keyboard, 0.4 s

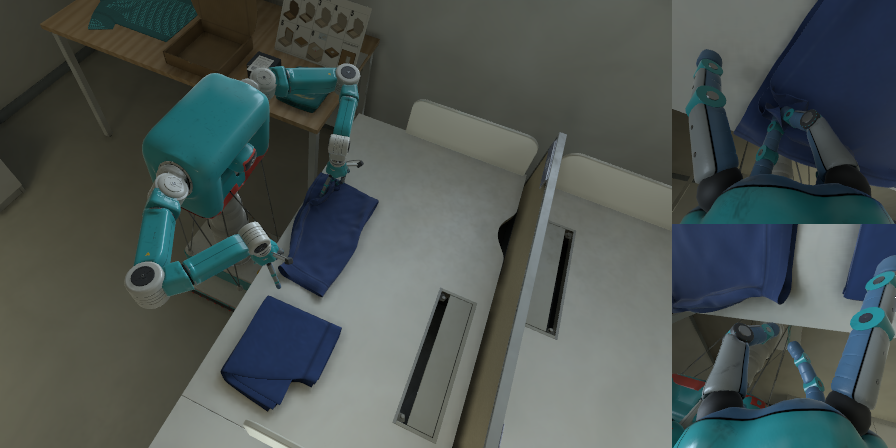R -124 1251 675, 13 97 22, -92 20 -33, 18, tips 0 -16 123, 96 0 108, 0 15 123, -96 0 109. L 91 1363 1086, 1 100 0, 78 -1 -63, 0, tips 0 3 123, 80 0 120, 0 -6 128, -85 0 117. Base. Camera 1392, 6 84 55, 100 -7 0

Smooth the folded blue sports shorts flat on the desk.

L> a1 r16 w2 k1 q1 l1 index -5 0 2
